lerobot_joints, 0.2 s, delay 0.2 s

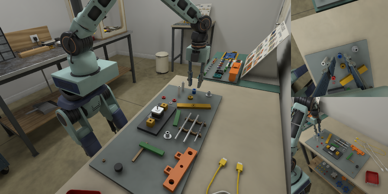R joints -10 45 27 89 -25 52 -43, 514 268 75, 0 0 -100, 100 -1 0, 33. Torso joints 398. Base. Camera 714 -480 475, -48 70 -53, 85 53 -7
{"j1.pos": -10.4, "j2.pos": 45.0, "j3.pos": 27.4, "j4.pos": 89.0, "j5.pos": -24.6, "j6.pos": 51.9, "j7.pos": -43.3, "grip.pos": 24, "t1.pos": 398.1, "forward.pos": 0.0, "left.pos": 0.0, "turn_left.pos": 0.0}

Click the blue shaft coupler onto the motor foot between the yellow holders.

{"j1.pos": -10.2, "j2.pos": 48.3, "j3.pos": 27.5, "j4.pos": 89.4, "j5.pos": -27.3, "j6.pos": 49.0, "j7.pos": -41.7, "grip.pos": 24, "t1.pos": 398.2, "forward.pos": -0.1, "left.pos": -0.1, "turn_left.pos": 0.0}
